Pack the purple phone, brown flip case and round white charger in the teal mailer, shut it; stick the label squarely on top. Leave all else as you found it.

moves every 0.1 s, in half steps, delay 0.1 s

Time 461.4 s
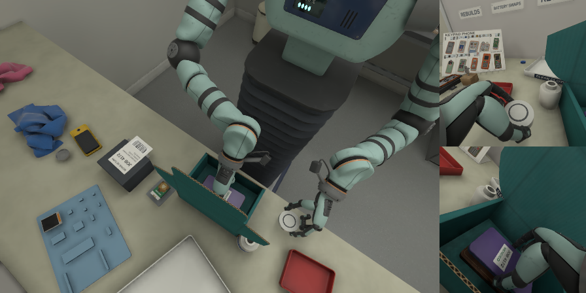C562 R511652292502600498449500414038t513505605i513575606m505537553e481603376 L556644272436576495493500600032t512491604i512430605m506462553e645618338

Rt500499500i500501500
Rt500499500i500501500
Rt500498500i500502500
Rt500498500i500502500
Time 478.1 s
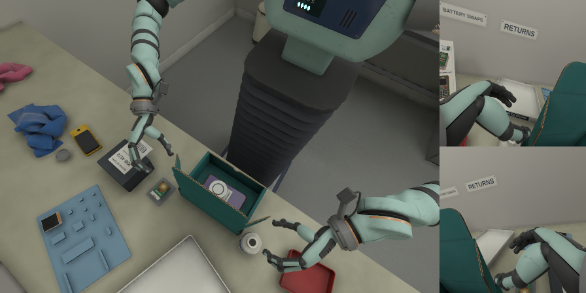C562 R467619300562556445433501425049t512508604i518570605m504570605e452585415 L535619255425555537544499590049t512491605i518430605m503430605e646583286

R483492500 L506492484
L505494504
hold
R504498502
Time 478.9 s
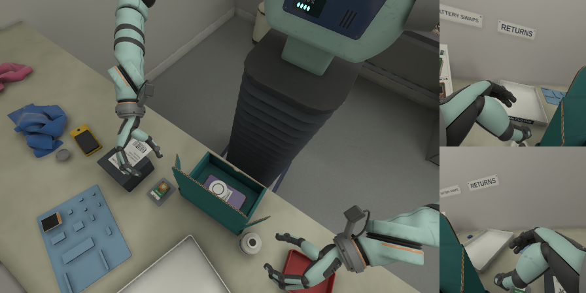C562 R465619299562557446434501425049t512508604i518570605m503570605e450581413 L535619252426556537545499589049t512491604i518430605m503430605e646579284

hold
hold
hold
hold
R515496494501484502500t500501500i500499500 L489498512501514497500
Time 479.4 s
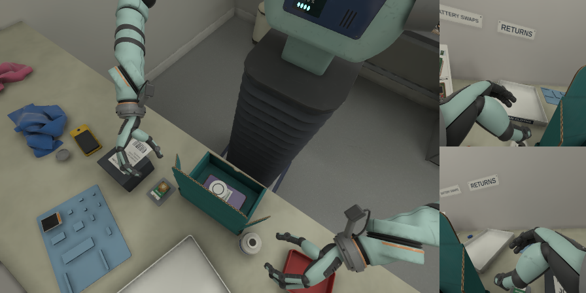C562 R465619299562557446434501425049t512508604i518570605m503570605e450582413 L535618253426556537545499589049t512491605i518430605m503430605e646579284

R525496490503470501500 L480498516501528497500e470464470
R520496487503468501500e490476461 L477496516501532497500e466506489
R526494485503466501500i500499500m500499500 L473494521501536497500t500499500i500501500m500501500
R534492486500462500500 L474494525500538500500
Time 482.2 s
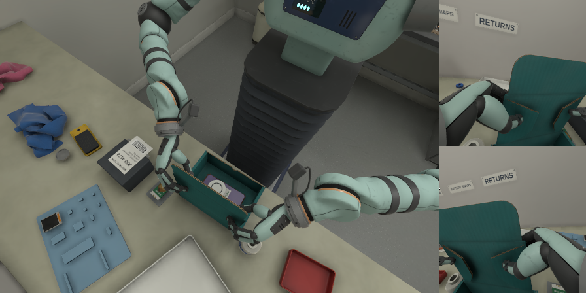C562 R489618287562558447434502425009t512529603i518551605m504552604e460595400 L515618270428558537545498589008t512470603i518450604m503449604e630593287

Lt501501501i500500501
Rt501499500 Lt501501501
hold
Li500499500
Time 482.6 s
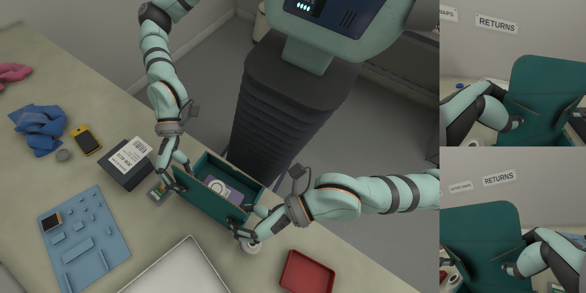C562 R489618287562558447434502425012t512528604i518551605m504553605e460595400 L515618270428558537545498589011t512473604i518449605m503448605e630593287

Ri500501500 Lt501500500
hold
hold
Rt500500501
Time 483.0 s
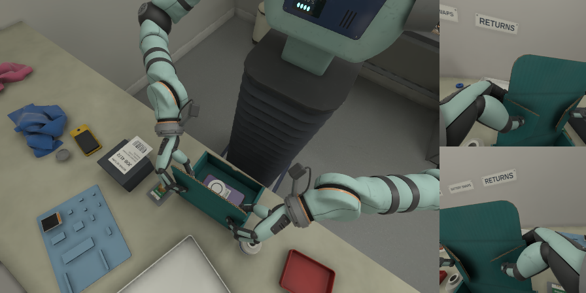C562 R489618287562558447434502425013t512527604i518552605m504553605e460595400 L515618270428558537545498589013t512473604i518448605m503448605e630593287

R502498503500496500500 L501498502500502500500m500500499
R501498504500488500500t500501500 L504498502500510500500t500499500m500501500
R499498506500484500500t500500499i500501500m500501500 L504498502500516500500t500501500i500499500m500499500
R499498506500482500500t500499499i500502500m500502500 L506498501500518500500t500502500i500498500m500498500
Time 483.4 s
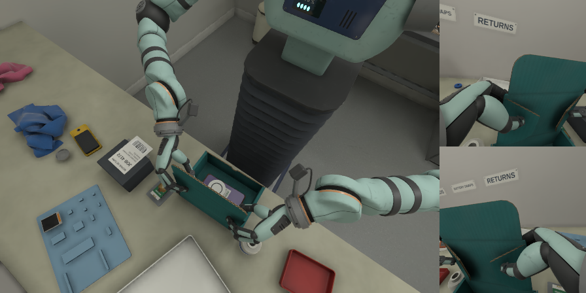C562 R489618288565558450438502421014t512526605i518552605m504553605e456590400 L515618271430558541549498587013t512474605i518448605m503447605e631589284

R497498507500482500500t500498500i500502500m500502500 L506498501500518500500t500503500i500497500m500497500
R497496507500482500500t500498500i500502500m500503500 L507498500500518500500t500503500i500497500m500497500
R497496507500480500500t500492500i500508500m500508500 L507496500501520502500t500508500i500492500m500493500
R496498508502480499500t501485499i500515499m500514499 L509496496502520499500t501514500i500487500m500488500e484426465
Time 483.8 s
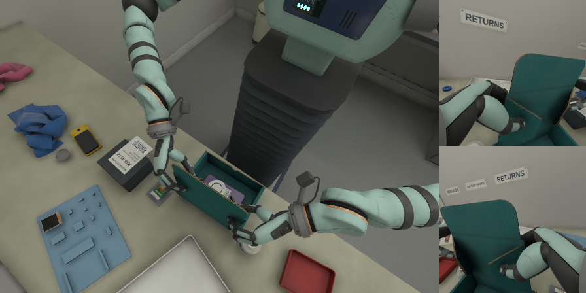C562 R489618289571558460450502413022t512522604i518557605m503557606e450579397 L516618271436558551561498579022t512478605i518443605m503443606e630577277

R490498507502480499500t501482499i499515499e479434473 L510496493499518498500t501517499i500486500m500488500e487458480
R489496505500478500500t501485499i500508500m500507500e499492491 L507496496500522500500t501515499i500492500e495510503
R494494506498474501500t501490499i500501500e516544506 L506496498501526502500t501509499e494544516
R494494509500470500500t501497500e524556500 L509494496501532502500t501500500
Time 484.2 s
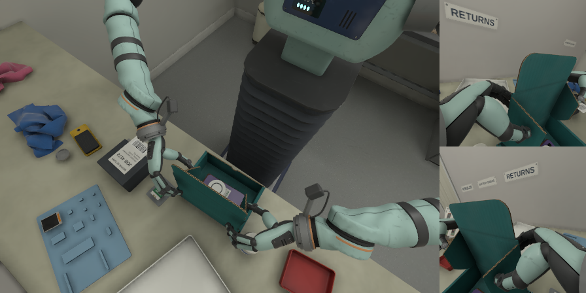C562 R486619290577558472464502407054t513504603i518571605m503570605e449575395 L518619269445558561573497569052t513495604i518430605m503431606e628575277

R487496509499468498500t500503501i500499500e524542489 L512496492501534502500t500496501
R479496512499476498500t500506501e515524490 L518496488501524502500t500495501
R474496515499488498500t499506501e504510499 L525496480500512500500
R472496519500494500500 L529498478500506500500
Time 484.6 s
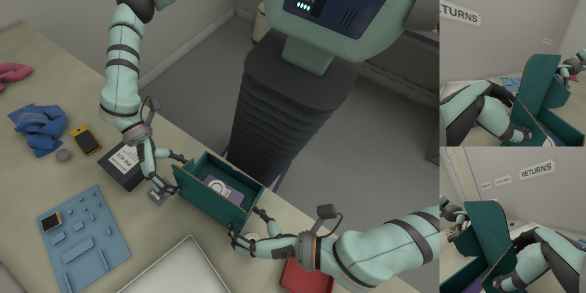C562 R483618293581557487483502401051t513506604i518570605m503570605e452581394 L522618267458557571585498553050t513492605i518430605m503430606e626580278

R473500521500494500500t500499500i500503500m500503500 L529496483498504501500i500502500m500503500
R477522520499494503500t500492500i500509500m500509500 L526482492493498500500t500494500i500508500m500505500
R483546518499496506500t500491500i500509500m500509500 L522468504487492499500t500490500i500510500m500505500
R490560517498498508500 L525456512480486499500t500490500i500505500m500506500
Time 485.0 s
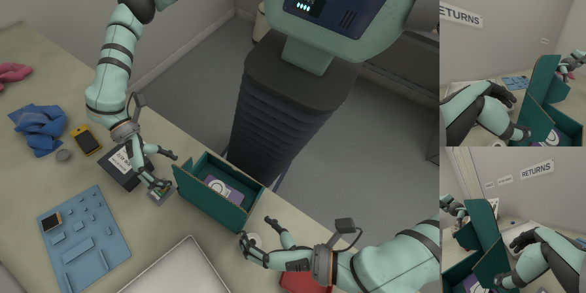C562 R477622297581558491488501401059t513504605i518575605m503575605e453583395 L528616264458559569585500552042t513489605i518435606m503434606e632577278

R496568515498498508500 L531446518474482498500t500496500i500504500m500506500
R509562506499500506500 L531440520472480497500t500499499m500502499
R519552497 L525438522472480497500t500491498i500508499m500503499
R520542491499500503500 L512440525473482499500t499498500i500501500m500501500e528442498
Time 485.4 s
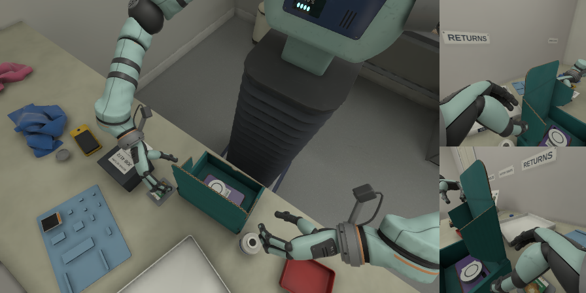C562 R477636299578561491489500401068t512499605i518579605m503579605e458591394 L533605266451572549577510563030t513482605i518440605m503439605e644558276

R518530490 L499446527473484499500e520504508
R511516495 L485448527473482499500
L470446527473478499500
L457450529471478500500t500501500
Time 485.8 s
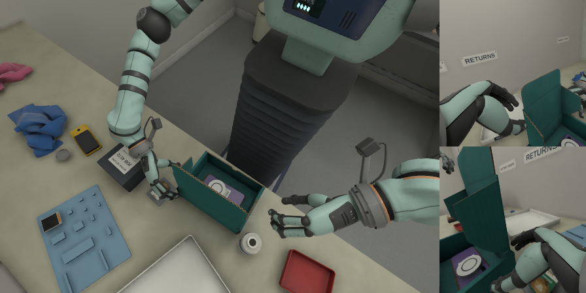C562 R480643297578562491489499401068t512499605i518579605m503579605e461593392 L532594271446580526568523570027t512480605i518441605m503440605e644562277

L446452531471478500500
L440452533471478500500
L437454535470480499500
L430468543473482499500
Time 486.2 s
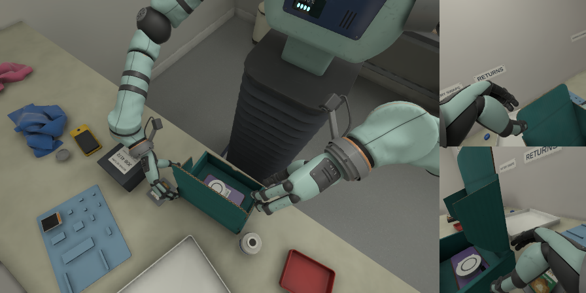C562 R480643297578562491489499401068t512499605i518579605m503579605e461593392 L520583277444583499556539573028t512481605i518441605m503440605e625570274

L424484552478484500500
L426508548484490498500e391528521
L434530535492494498500e419522523
L452536515
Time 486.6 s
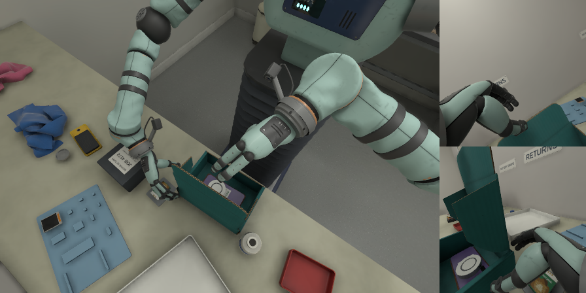C562 R480643297578562491489499401068t512499605i518579605m503579605e461593392 L503583286446582481549549572028t512481605i518441605m503440605e601576278

L473534499498500501500
L489520495
L501506497
hold
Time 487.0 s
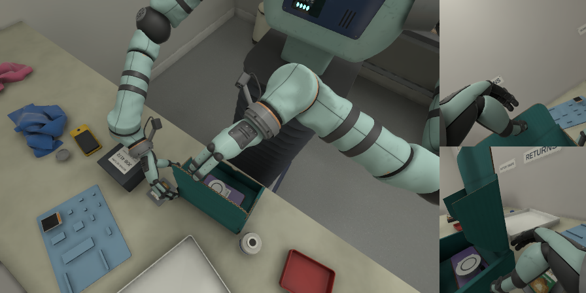C562 R480643297578562491489499401068t512499605i518579605m503579605e461593392 L497589286446582480549549572028t512481605i518441605m503440605e599579279

hold
hold
hold
R504496502
hold
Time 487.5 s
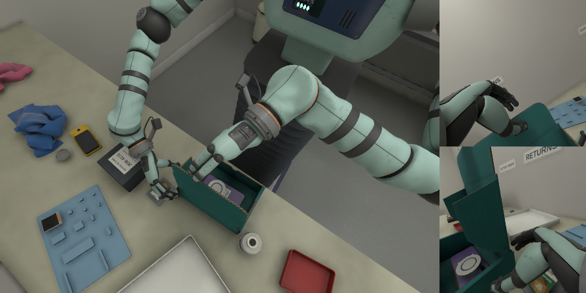C562 R480643297578562491489499401068t512499605i518579605m503579605e461593392 L497589286446582480549549572028t512481605i518441605m503440605e599579279

hold
R507500500 L491514501498498501500t500498500i500502500m500502500
R512506499502498499500 L481530501495498503500t501495499i500503499
R513508498 L478536500493498504500t502482495i499512497m500506498e486514512
